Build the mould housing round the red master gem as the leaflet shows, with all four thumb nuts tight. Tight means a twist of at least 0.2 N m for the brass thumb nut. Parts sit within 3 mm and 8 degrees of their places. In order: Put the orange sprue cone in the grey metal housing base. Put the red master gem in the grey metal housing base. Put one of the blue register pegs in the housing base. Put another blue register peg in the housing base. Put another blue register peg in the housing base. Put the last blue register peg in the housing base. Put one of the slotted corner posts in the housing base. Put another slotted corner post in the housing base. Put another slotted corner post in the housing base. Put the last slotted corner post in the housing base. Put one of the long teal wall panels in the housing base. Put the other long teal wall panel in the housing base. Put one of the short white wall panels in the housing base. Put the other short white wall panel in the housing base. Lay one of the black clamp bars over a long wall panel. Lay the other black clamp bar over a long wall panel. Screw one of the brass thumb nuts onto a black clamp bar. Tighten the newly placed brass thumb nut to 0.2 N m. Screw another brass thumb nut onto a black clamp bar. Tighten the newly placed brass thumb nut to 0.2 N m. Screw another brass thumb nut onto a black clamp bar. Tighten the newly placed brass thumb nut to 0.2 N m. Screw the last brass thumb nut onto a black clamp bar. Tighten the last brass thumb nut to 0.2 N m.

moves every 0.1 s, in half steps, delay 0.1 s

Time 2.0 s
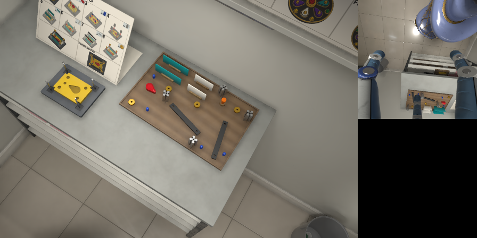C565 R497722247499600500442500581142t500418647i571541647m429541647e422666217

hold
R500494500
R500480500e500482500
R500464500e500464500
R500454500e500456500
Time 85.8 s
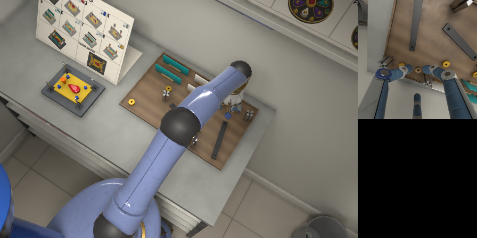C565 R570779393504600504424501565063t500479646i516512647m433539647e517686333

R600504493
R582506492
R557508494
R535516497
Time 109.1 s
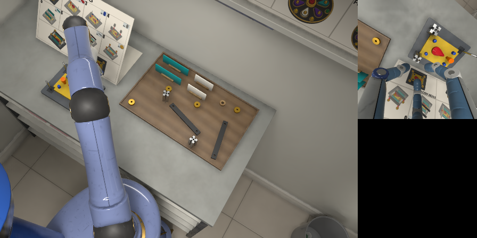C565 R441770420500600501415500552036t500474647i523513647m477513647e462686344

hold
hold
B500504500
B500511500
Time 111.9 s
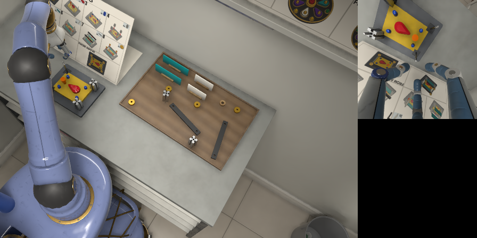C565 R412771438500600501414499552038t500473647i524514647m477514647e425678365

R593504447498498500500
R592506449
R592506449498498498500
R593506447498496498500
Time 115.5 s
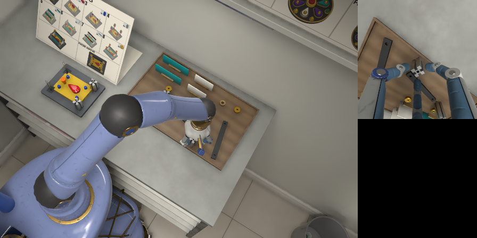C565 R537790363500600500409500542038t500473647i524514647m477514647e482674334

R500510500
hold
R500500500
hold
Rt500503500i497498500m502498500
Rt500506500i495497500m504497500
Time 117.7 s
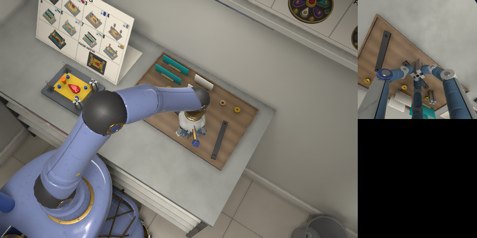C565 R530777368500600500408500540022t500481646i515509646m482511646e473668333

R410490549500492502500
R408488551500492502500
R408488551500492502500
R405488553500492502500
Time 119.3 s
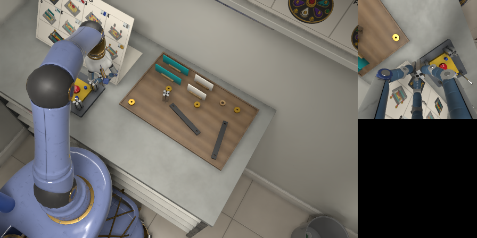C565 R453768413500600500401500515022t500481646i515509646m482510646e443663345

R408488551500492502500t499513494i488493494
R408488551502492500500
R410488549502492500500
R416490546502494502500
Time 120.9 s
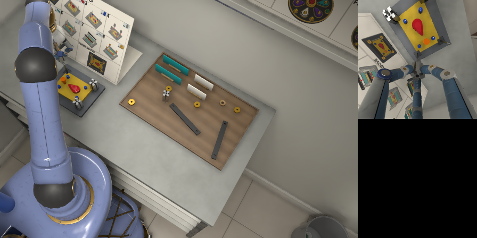C565 R411770438501600501400501503022t500481646i515509646m482510646e429677365

R502512500
R500516500
R500522500
R500536500
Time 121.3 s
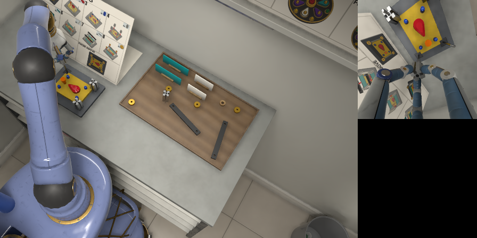C565 R411773438503600503400503503022t500481646i515509646m482510646e429677365

R500550500
R500552500
R500544498
R500532498
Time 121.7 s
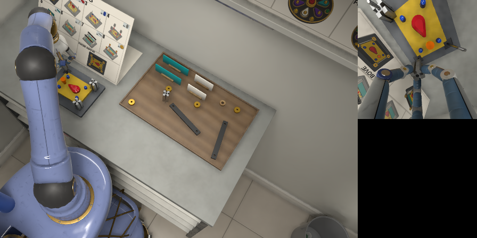C565 R411782438503600503400503503022t500481646i515509646m482510646e428681368

R500524500
R500520500
R500516500
R500510500
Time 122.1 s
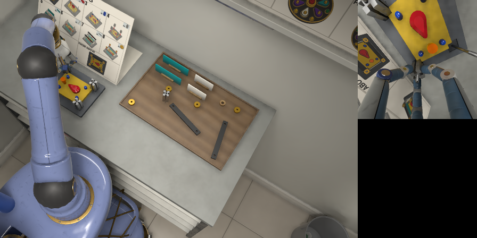C565 R411790438503600503400503503022t500481646i515509646m482510646e428683370

hold
Rt499513494i491494495m516487490
hold
Rt499510496i493496497m512490493
Rt500504499i498499499m504496498
Rt500499500i501500500m499500500
Rt500499500i501501500m499501500
Rt500498500i502501500m499501500
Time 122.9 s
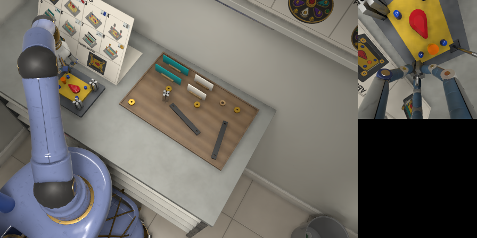C565 R411791438503600503400503503025t500479647i516509646m481511646e428684371

Rt500498500i502501500m498501500
R500496500t500494499i506503500m495502500
R500480500i506503501m495502500
R500460500t500496500i505503501m498502500
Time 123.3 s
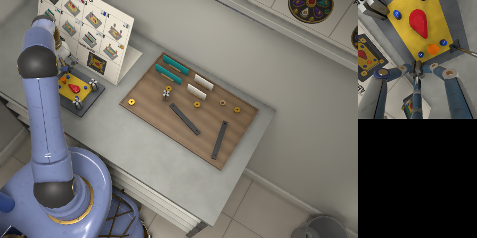C565 R411790438503600503400503503033t500475646i520511646m478513646e428684371

R502446498
R504442499
R517448494
R536458491
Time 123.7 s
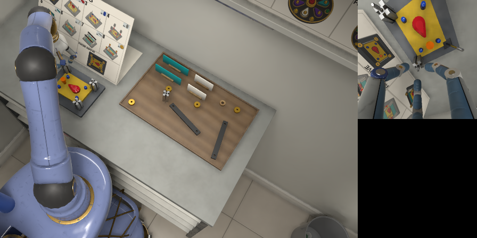C565 R412779437503600503400503503039t500472647i523513647m476514646e429679367

R552476488500502500500
R567494486
R584502480498502502500
R599504476498504502500e535484481
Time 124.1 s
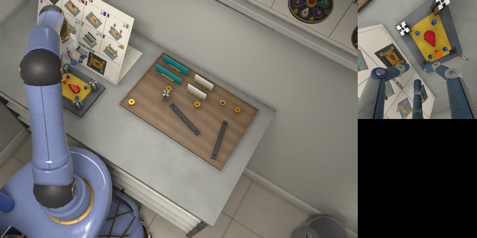C565 R424775434503600503400503504039t500472647i523513647m476514646e434674362

R605506473
R607506473498504500500
R607506473498504500500
R607504475498504500500
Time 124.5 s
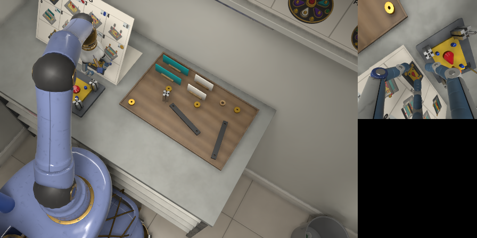C565 R447776428502600502400502507039t500472647i523513647m476514646e443671358

R607504473498504500500
R607506473498504500500
R607506473500504500500
R607506473500504502500
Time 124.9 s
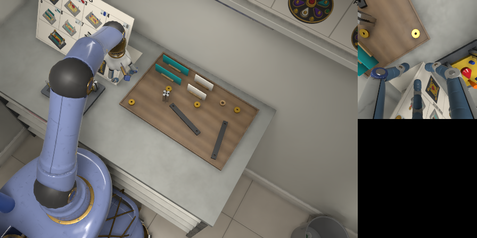C565 R471777421501600501401501510039t500472647i523513647m476514646e453671354

R605504473498504500500
R607506473498504500500
R603506475
R597506476500504500500
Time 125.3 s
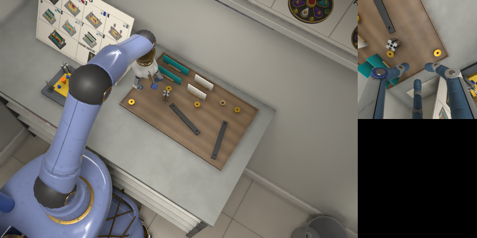C565 R494779415500600500401500513039t500472647i523513647m476514646e463673352

R580506479
R559508486
R536516491
R519522495
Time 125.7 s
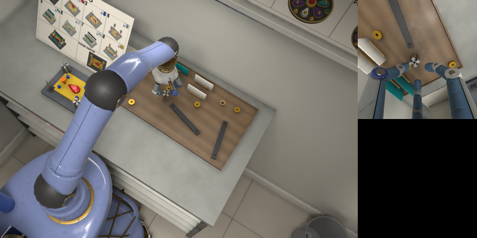C565 R510780411500600500401500515039t500472647i523513647m476514646e472677351

R506516499
hold
R500500500
hold
R500502500
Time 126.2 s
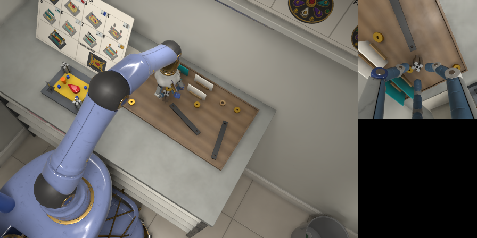C565 R511783410500600500401500514039t500472647i523513647m476514646e473679352

R498512500
R496522501
R496526501
R498526500
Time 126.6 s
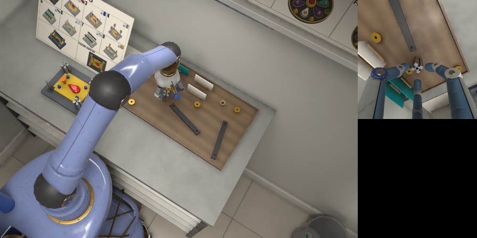C565 R511786411500600500401500515039t500472647i523513647m476514646e474680353

R500524500
R500520500
R498512500
hold
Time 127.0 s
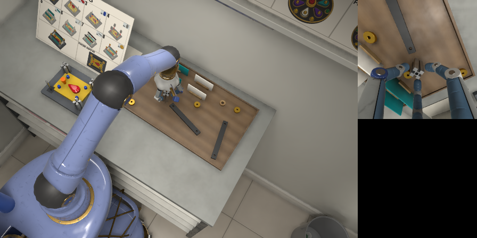C565 R511791411500600500401500514039t500472647i523513647m476514646e475682354

hold
hold
Rt500505500i495497500m504497500
hold
Rt500505500i495497500m504497500
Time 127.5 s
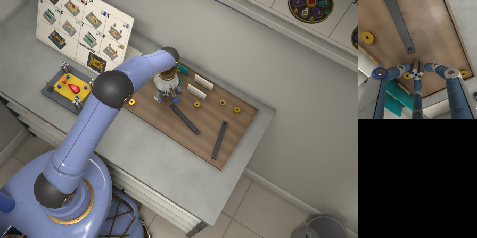C565 R511792411500600500401500514034t500475647i521512647m478513647e475682354

Rt500505500i495497500m504497500
Rt500505500i495497500m504498500
Rt500501500i498499499m501500500
Rt500505498i492496496m507496497
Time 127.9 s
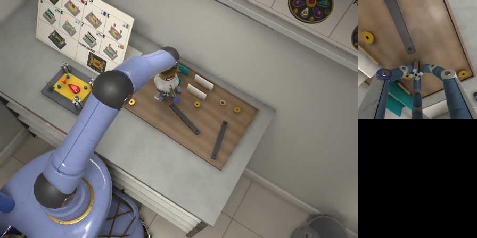C565 R511792411500600500401500514026t500479647i518510648m481511647e475682354

R500498500t500510495i486492492m513493493
R500482500t500513493i483490490m517490490
R500462500m517491491e484484496
R496452499498502500500t500507497i488494495m511494495e481480491
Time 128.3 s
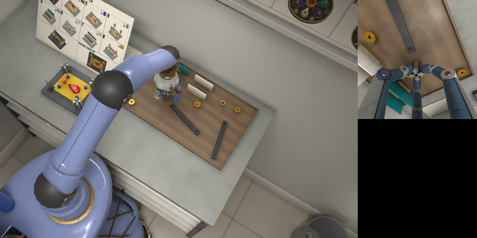C565 R511789411500600500401500515023t500481646i517509646m482510646e475681354

R490450501m511495495e484478487
R476456500500502500500e478476487
R460464500500504500500i488494494
R439476503500506500500t500509496i486493493m513494494
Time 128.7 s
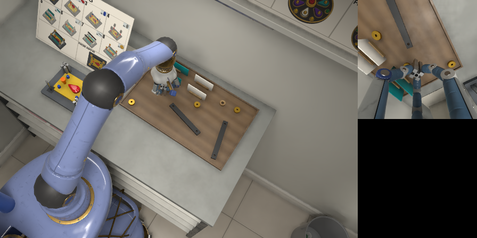C565 R508780411500600500401500516023t500481646i517509647m482509646e470676352

R421484502500506502500t500510496i484492492m515494493
R407486502500508502500t500509496i486494493m513495494
R396486503500510500500t500508497i487494494
R392484504498510500500t500509496i485493492m514494493
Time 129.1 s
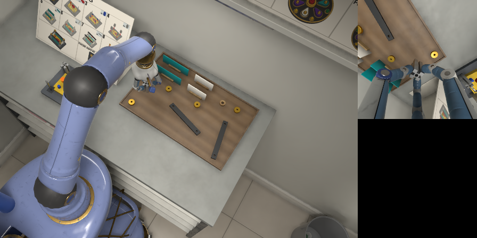C565 R489775412500600500402500522023t500481646i517509647m482510646e461670349

R392484504498512502500t500510495i484492491m516493492
R392484504500512502500t500511495i483492491
R392484504500512502500m517493492
R393486502500512502500
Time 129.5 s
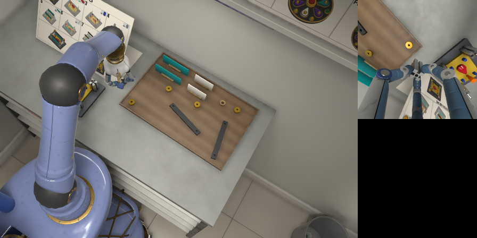C565 R465772413501600500405501531023t500481646i517509646m482510646e450665347

R394486503500512502500
R392484504500512502500
R390484504500512502500
R392486504500512502500
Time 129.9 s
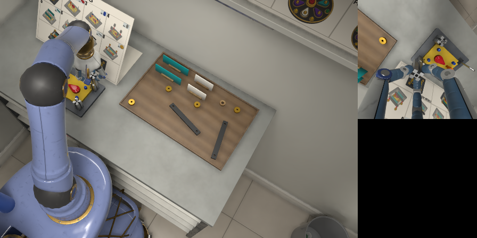C565 R441769415500600500408500540023t500481646i517509646m482510646e441663346

R393486502500512502500
R394484503500512500500
R396484503500510500500
R404488504500508502500
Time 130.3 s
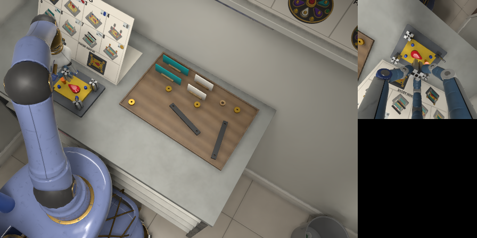C565 R417765416501600500412501548023t500481646i517509646m482510646e433663346

R415492504500506502500
R433500502500504502500t500508497i485494493m515495494
R449512501500504502500t500506498i487496494m513496495
R469524502
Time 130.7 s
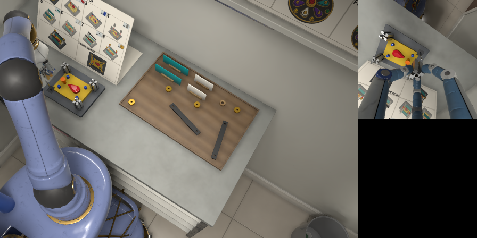C565 R400765417500600500415501552023t500481646i517509646m482510646e426665349

R486532500i487495494
R496520499
Rt500507497m514496494
R500500500t500508497i485494493m515495493
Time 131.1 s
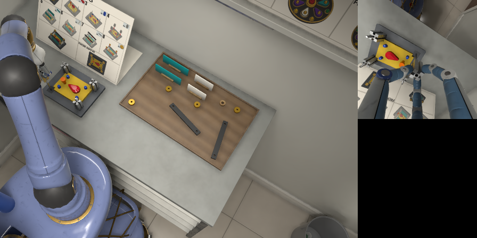C565 R397770417500600500415500553023t500481646i517510646m482510646e424667352

R500500500
hold
R502504498502498500500
R505510497502496500500
R505512497t500506497i487495494m513496494
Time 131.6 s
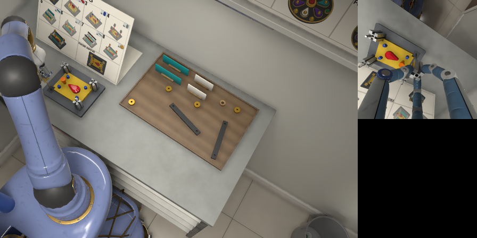C565 R397771417500600501414500552023t500481646i517510646m482510646e424667352

R502512498
R500518500
R500526500
R500538500
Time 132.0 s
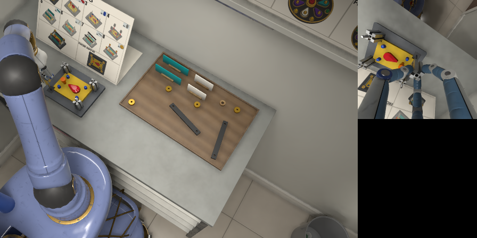C565 R397775417500600501414500551023t500481646i517510647m482510646e424668353

R500548498
R500548500i485495493m514496493
R502542500t500508497i484494492m516495493
R500532500t500509496i482493491m518494492e486510510
